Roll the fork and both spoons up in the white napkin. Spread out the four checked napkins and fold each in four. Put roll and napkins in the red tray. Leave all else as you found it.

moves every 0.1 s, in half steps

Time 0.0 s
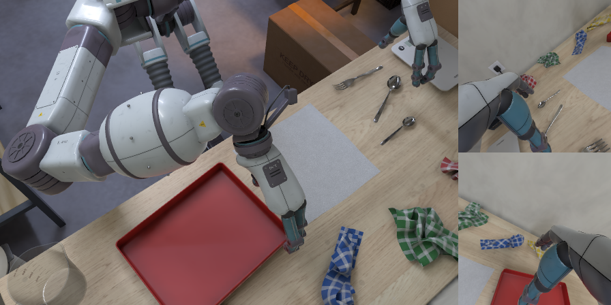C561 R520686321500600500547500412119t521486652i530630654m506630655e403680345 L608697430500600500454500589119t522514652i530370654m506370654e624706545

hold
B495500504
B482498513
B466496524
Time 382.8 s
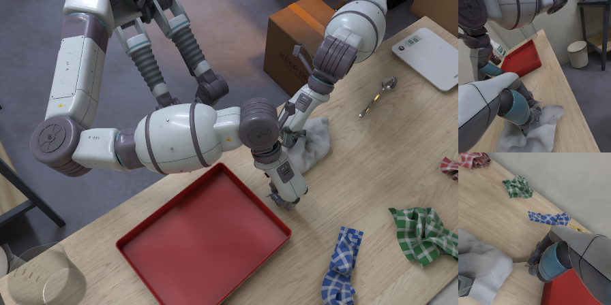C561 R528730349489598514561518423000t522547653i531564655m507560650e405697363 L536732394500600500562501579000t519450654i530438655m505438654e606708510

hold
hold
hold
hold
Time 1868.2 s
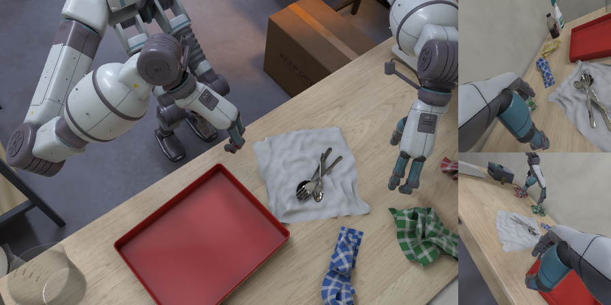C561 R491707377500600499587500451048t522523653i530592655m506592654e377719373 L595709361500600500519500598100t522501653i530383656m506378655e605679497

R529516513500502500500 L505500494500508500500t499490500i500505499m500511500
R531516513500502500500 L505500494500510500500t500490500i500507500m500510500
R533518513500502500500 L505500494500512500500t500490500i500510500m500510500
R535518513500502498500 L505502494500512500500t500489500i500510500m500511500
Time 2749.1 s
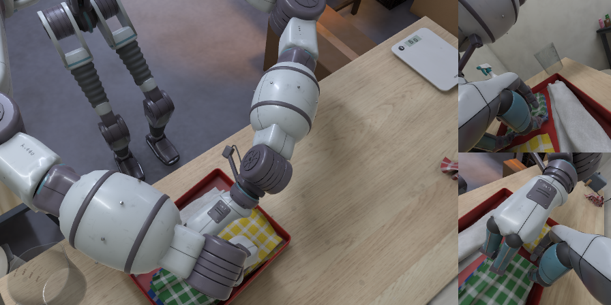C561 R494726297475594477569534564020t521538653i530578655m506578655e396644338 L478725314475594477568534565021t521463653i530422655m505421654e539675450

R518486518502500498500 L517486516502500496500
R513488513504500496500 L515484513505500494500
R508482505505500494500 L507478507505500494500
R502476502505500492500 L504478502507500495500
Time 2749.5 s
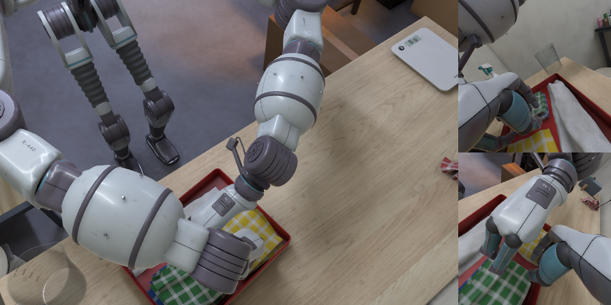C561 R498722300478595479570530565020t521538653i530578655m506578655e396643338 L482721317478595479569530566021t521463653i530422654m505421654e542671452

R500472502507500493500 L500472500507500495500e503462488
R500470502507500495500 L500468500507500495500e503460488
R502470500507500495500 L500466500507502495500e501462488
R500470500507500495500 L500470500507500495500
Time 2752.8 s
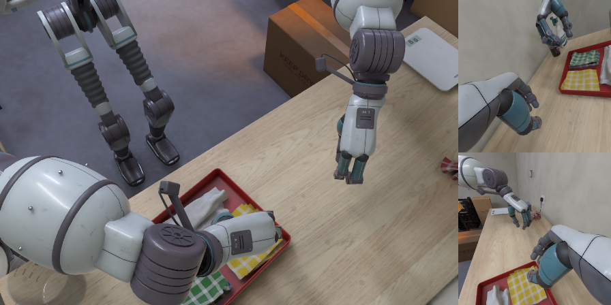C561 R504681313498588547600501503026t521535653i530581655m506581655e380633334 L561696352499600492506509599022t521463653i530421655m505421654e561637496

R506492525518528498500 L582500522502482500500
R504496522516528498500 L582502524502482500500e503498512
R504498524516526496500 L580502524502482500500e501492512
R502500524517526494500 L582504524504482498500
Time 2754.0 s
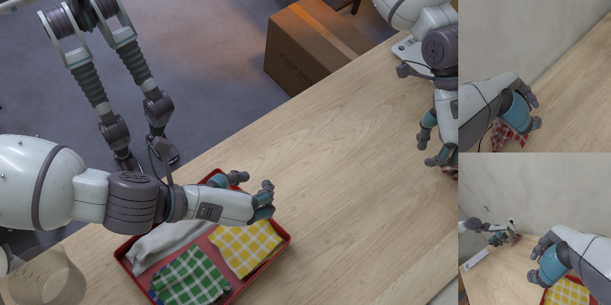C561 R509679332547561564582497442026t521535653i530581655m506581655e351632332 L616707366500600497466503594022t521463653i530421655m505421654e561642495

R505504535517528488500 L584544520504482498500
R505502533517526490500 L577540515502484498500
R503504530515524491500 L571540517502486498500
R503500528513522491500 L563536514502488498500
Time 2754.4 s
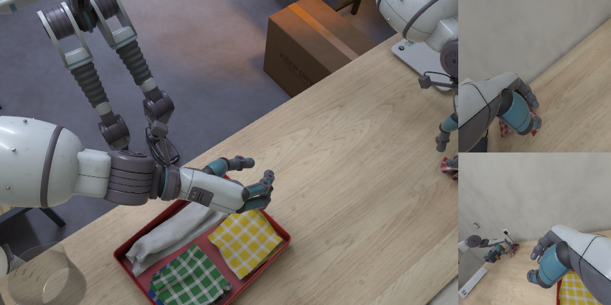C561 R511679337562550560570498429026t521535653i530581655m506581655e349622334 L631715370499600499456500590022t521463653i530421655m505421654e560648488

R502502526511520491500 L555532513502490498500e490516461
R502504520509516493500 L543526508500492498500e493512463
R501504514506512497500 L534520505500492498500
L518512502
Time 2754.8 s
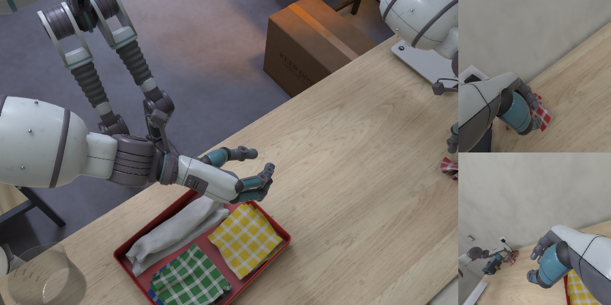C561 R512679342574541554559500419026t521535653i530581655m506581655e354611336 L643721372499600500449500586022t521463653i530421655m505421654e558651480

hold
R500498500500500500500
hold
hold
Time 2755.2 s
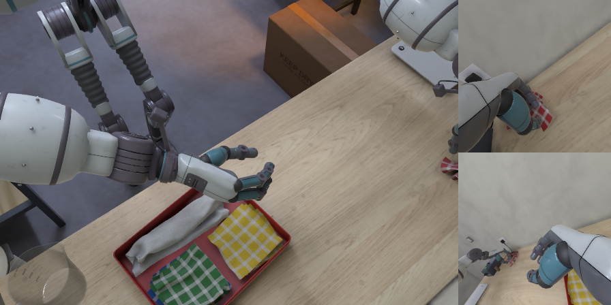C561 R511679343574541553558500419026t521535653i530581655m506581655e354609337 L643721372500600500449500586022t521463653i530421655m505421654e558651480

hold
L502512498
L504524498
L504536496
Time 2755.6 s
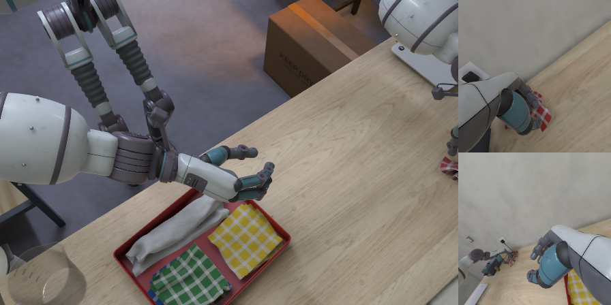C561 R512679343574541553558500419026t521535653i530581655m506581655e354609337 L644725372500600500449500586022t521463653i530421655m505421654e557653478

L506538497
L504536498
L504528498
L502516500
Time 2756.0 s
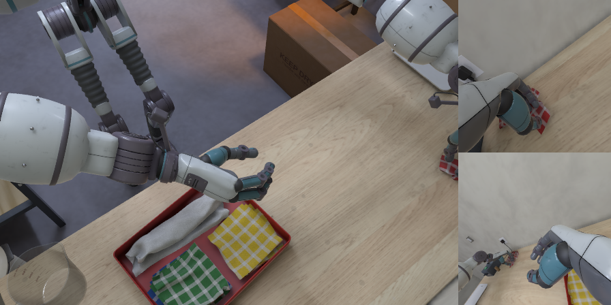C561 R512679343574541553558500419026t521535653i530581655m506581655e354609337 L645731372500600500449500586022t521463653i530421655m505421654e555657475

hold
hold
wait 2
L500502500
L500504500
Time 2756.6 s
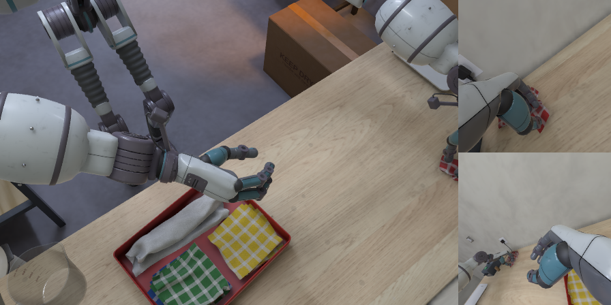C561 R512679343574541554558500419026t521535653i530581655m506581655e354609337 L645732372500600500449500586022t521463653i530421654m505421654e555658474

L500506500
L500506500
L500508500
hold
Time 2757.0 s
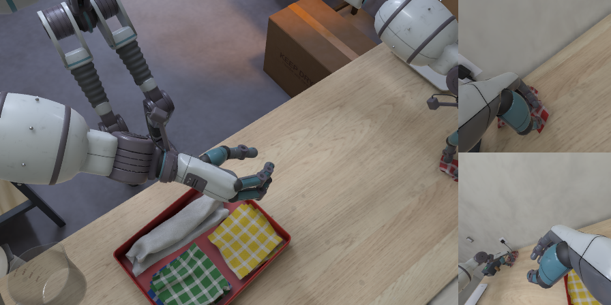C561 R511679343574541553558500419026t521535653i530581655m506581655e354609337 L645732372500600499449501586021t521463653i530421654m506421654e555658474

Lm501500501
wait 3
Lt500497500i500502500m500503500
Lt500496500i500504500m499505500
L500508500t500496500m499505500
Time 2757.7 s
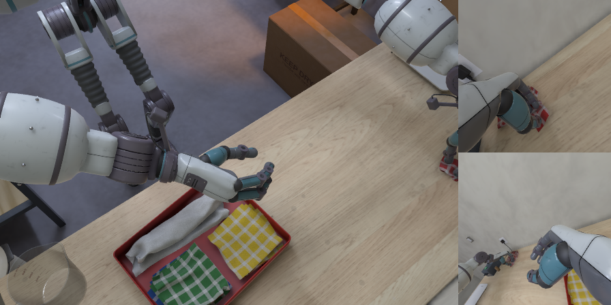C561 R511679343574541553558500419026t521535653i530581655m506581655e354609337 L645732371500600499449501586015t521460653i530424654m506425654e555658474

Lt500496500i500504500m500505500
Li500504500m500505500
Lt500496500i500504500m500505500
Lt500496500i500504500m500505500
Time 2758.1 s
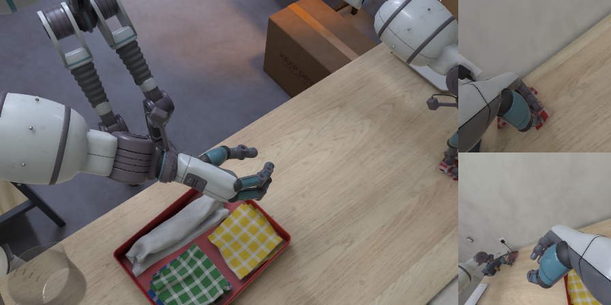C561 R511679343574541553558500419026t521535653i530581655m506581655e354609337 L645732371500600499449501586006t522456653i530428654m506431654e555659474

Lt500496500i500504500m500505500
Lt500496500i500505500m500505500
Lt500495500i500505500m500501500
L502508502t499494500i500505500
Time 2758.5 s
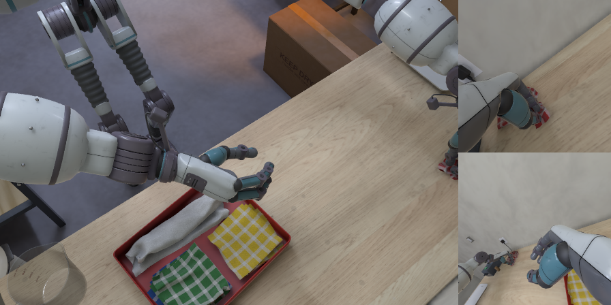C561 R511679343574541553558500419026t521535653i530581655m506581655e354609337 L645732371500600500449501586001t522454654i530433655m505432655e555658474

Lt499498499i500505500
Li500506499
L500508500t500484495i500509496m501507497
Lt502472490i499515493m501511496
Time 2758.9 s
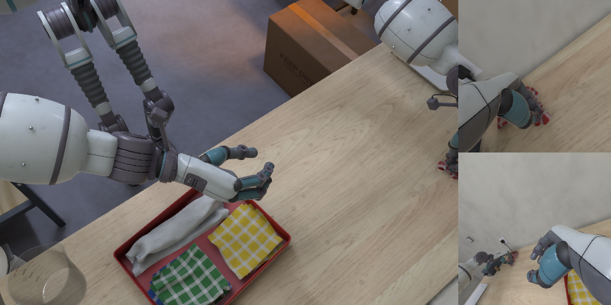C561 R511679343574541553558500419026t521535653i530581655m506581655e354609337 L645733372500600500449500586000t521450653i530439654m506435654e555659474

Lt504465484i499519490m501512494
Lt504467485
hold
hold
L500508500
hold
R502502500
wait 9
L498500502
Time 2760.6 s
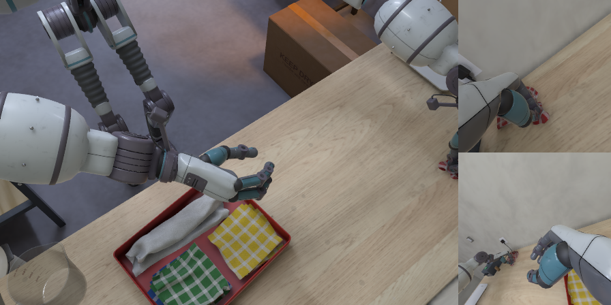C561 R511679343574541553558500419026t521535653i530581655m506581655e354609337 L645733372500600500449500586000t520449653i528438654m506435654e555659474

L496490502
L494478501
L490468501
L488462503
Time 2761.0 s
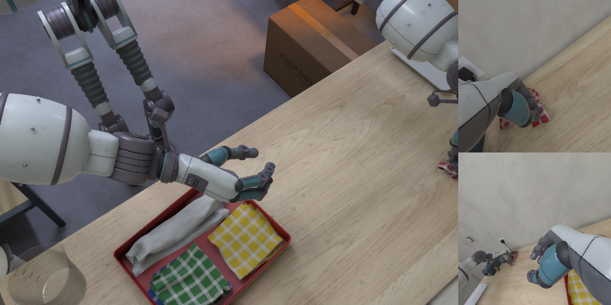C561 R512679343574541554558500419026t521535653i530581655m506581655e354609337 L644729372500600500449500586000t520449653i528438654m506435654e557656478

L488462503
L490464503
L490470501502500502500
L494474501
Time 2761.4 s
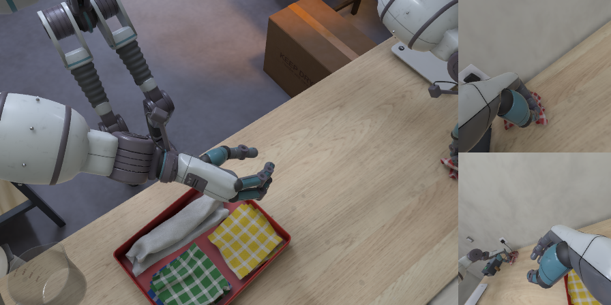C561 R512679343574541554558500419026t521535653i530581655m506581655e354610337 L641721373500600500449500586000t520448653i528438654m506435654e558652483

L494478499
hold
hold
hold
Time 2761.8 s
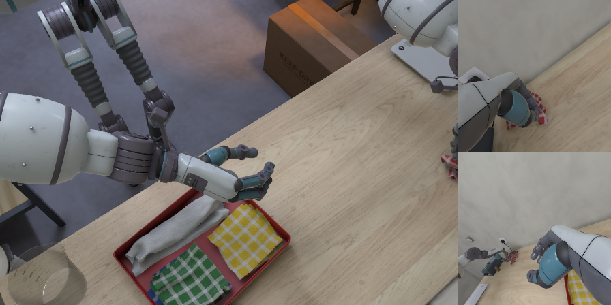C561 R512679343574541553558500419026t521535653i530581655m506581655e354610337 L640718373500600501449499586000t520448653i528437654m506435654e559650484

L500500500
hold
hold
hold
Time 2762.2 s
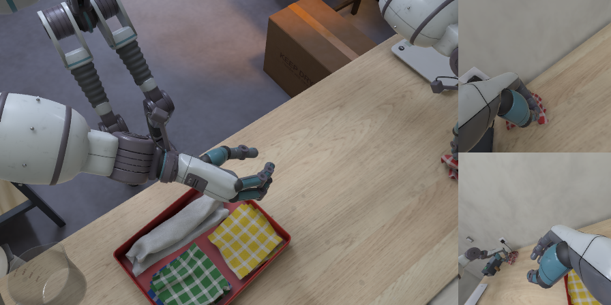C561 R512679343574541554558500419026t521535653i530581655m506581655e354609337 L640718373499600501449499586000t520448653i528438654m506435654e559650484

hold
hold
hold
hold
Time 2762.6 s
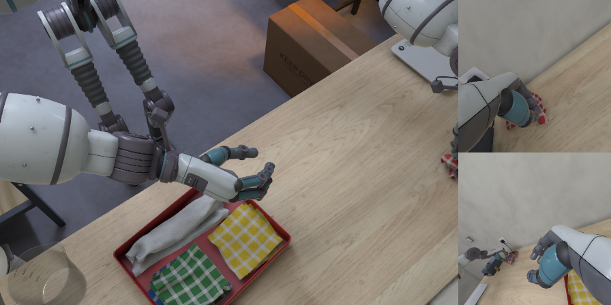C561 R512679343574541554558500419026t521535653i530581655m506581655e354609337 L641718373499600501449499586000t520448653i528438654m506435654e559650484

hold
hold
hold
hold
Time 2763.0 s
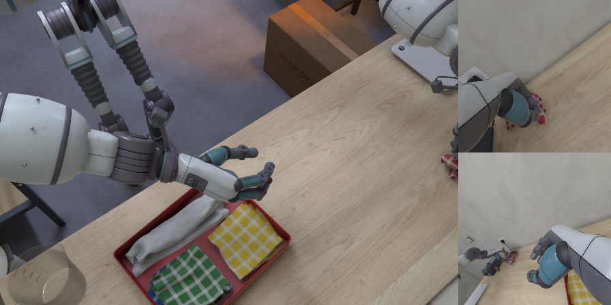C561 R512679343574541553558500419026t521535653i530581655m506581655e354609337 L640718373499600501449499586000t520448653i528438654m506435654e559650484

hold
hold
hold
hold
hold
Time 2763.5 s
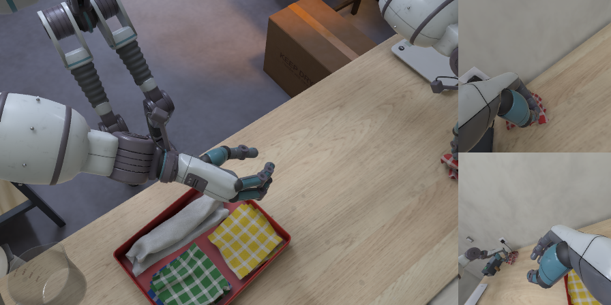C561 R512679343574541554558500419026t521535653i530581655m506581655e354609337 L640718373499600501449499586000t520448653i528438654m506435654e559650484

hold
hold
hold
hold
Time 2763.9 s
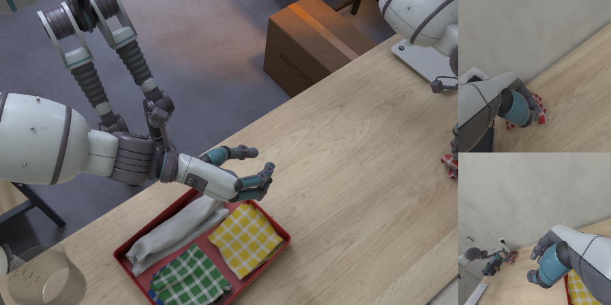C561 R512679343574541554558500419026t521535653i530581655m506581655e354609337 L640718373499600501449499586000t520448653i528438654m506435654e559650484

hold
hold
hold
hold
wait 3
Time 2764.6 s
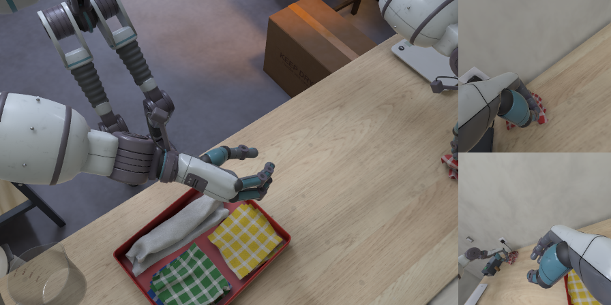C561 R512679343574541554558500419026t521535653i530581655m506581655e354609337 L640718373499600501449499586000t519448653i528438654m506434654e559650484

hold
hold
hold
hold
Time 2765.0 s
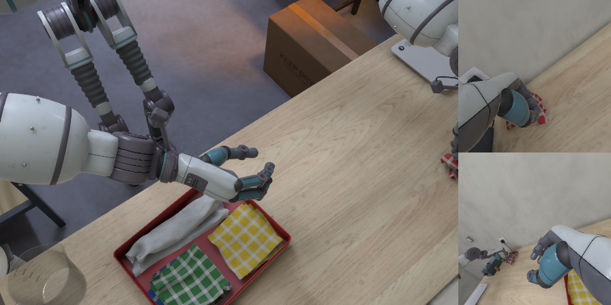C561 R512679343574541554558500419026t521535653i530581655m506581655e354609337 L640718373499600501449499586000t519448653i528438654m506434654e559650484

hold
hold
hold
hold
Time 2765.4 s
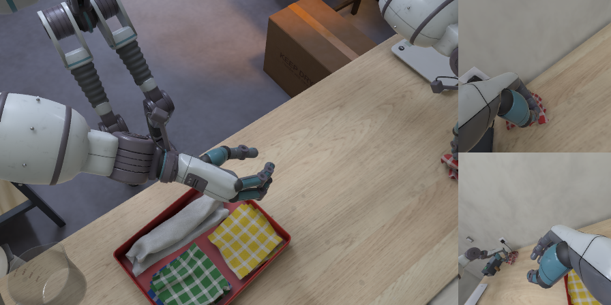C561 R512679343574541554558500419026t521535653i530581655m506581655e354609337 L640718373499600501449499586000t519448653i528438654m506434654e559650484

hold
hold
hold
hold
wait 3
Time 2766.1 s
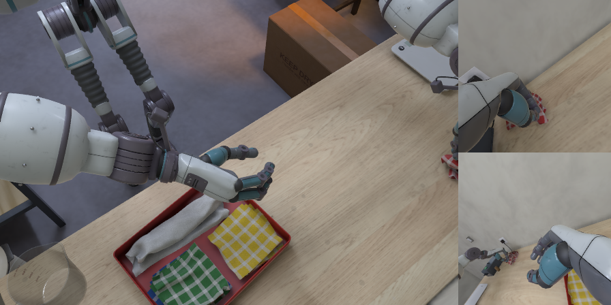C561 R512679343574541554558500419026t521535653i530581655m506581655e354609337 L640718373499600501449499586000t519448653i528438654m506434654e559650484

hold
hold
hold
L496482500e501484506
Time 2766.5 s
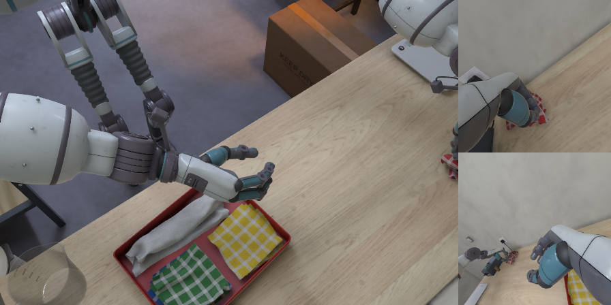C561 R512679343574541554558500419026t521535653i530581655m506581655e354609337 L640718373499600501449499586000t519448653i528438654m506434654e559650484

L492462499e503474514
L488442501498502500500e506468521
L484436502500502500500e506470521
L480424500500502500500e506464521
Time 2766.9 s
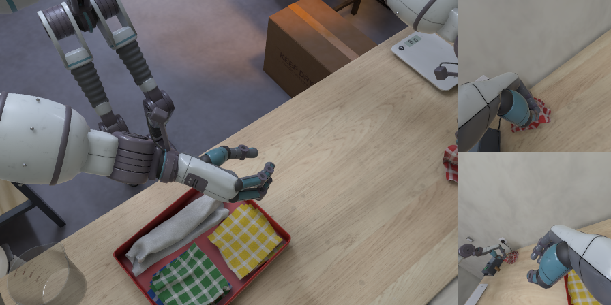C561 R512679343574541554558500419026t521535653i530581655m506581655e354609337 L637706373500600500450500586000t519448653i528438654m506434654e560644488

L476420500500504500500e504460524
L476412500e502456526
L472410499500502500500e502458520
L470412499500504500500e500462520
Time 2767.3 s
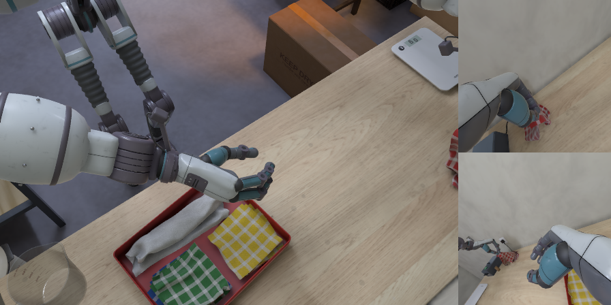C561 R512679343574541554558500419026t521535653i530581655m506581655e354610337 L632688373501600500451500587000t519448653i528438654m506434654e561635493

L470416501e500462516
L468420499500504502500e499462512
L466424497
L464432499
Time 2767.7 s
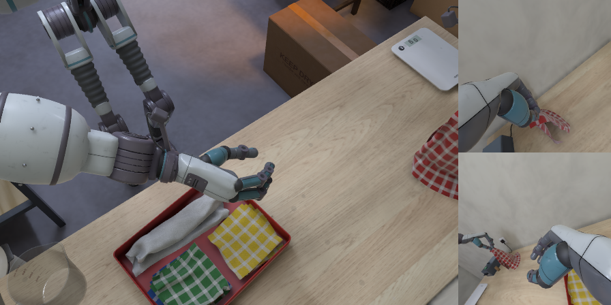C561 R512679343574541554558500419026t521535653i530581655m506581655e354610337 L626673373500600500453501588000t519448653i528438654m506434654e560628496

L462434498500502500500
L458436498500504500500
L454436498
L450434495502504502500e493466509
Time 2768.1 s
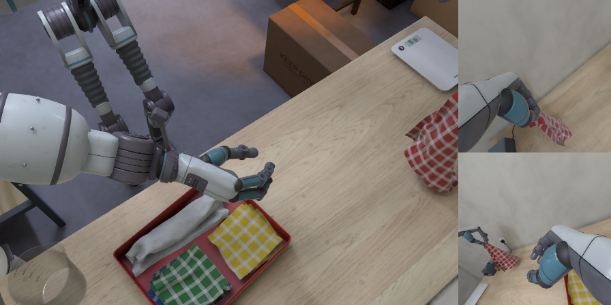C561 R512679343574541554558500419026t521535653i530581655m506581655e354610337 L617660373501600499455501589000t519448653i528438654m506434654e560623500

L446438495e493466509
L442440495500504502500e495470510
L442442497
L442444497500502500500
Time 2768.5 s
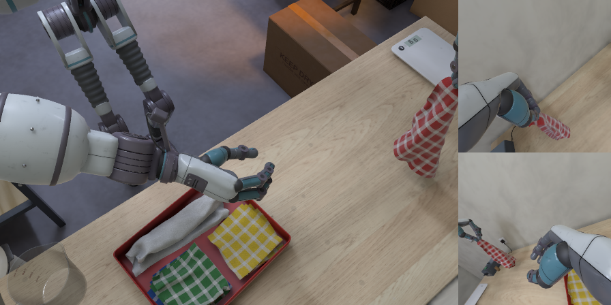C561 R512679343574541554558500419026t521535653i530581655m506581655e354610337 L605647372500600499457501590000t519448653i528438654m506434654e559616502

L440448494502504500500
L436452494
L434458494500504502500
L434462496e495478506
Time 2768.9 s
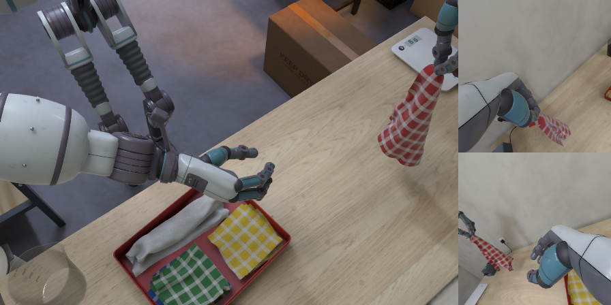C561 R512679343574541554558500419026t521535653i530581655m506581655e354610337 L591636371501600500459501591000t519448653i528438654m506434654e558612503

L432466498500504500500e493472507
L424466497
L416468496500504502500
L412470494500504502500
